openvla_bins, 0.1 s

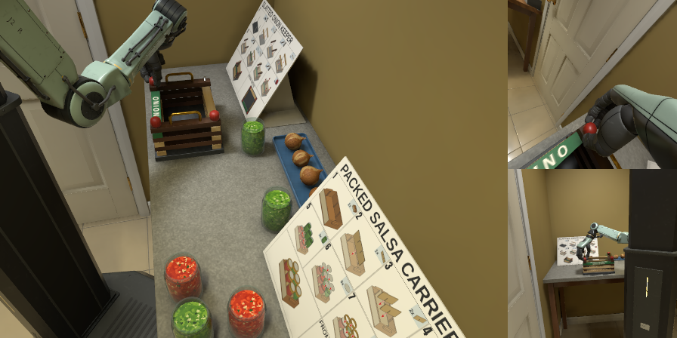R -313 -281 1137, -2 73 68, -66 -53 54, 18, tips 19 36 148, 31 73 150, 9 74 149, -13 49 73. Base. Camera 711, 2 -73 -68

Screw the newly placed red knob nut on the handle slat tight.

128 128 128 127 149 148 8 127 127 129 128 128 128 128 128 128 128 128 127 128 128 128
